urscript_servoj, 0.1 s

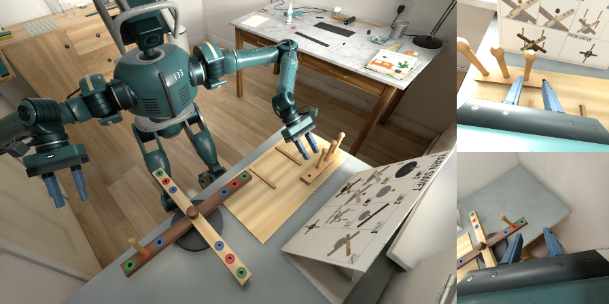R joints 108 77 -73 129 -104 93 59, 434 -333 254, 68 -12 -72, -18 -98 -1, 43. L joints 96 77 -100 120 -136 59 66, 526 363 89, 75 12 -65, 15 -99 -1, 38. Torso joints 248. Base. Camera 849 -111 716, -58 27 -77, 48 88 -5
servoj([1.8896, 1.3457, -1.2770, 2.2437, -1.8082, 1.6183, 1.0250]) # right
rq_move(156) # right
servoj([1.6752, 1.3508, -1.7513, 2.1008, -2.3680, 1.0251, 1.1510]) # left
rq_move(168) # left
set_torso([0.248])
set_base([0.000, 0.000, 0.0000])

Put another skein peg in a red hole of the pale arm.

servoj([1.6524, 1.3627, -1.7549, 2.0544, -2.3700, 0.9698, 1.1172]) # left
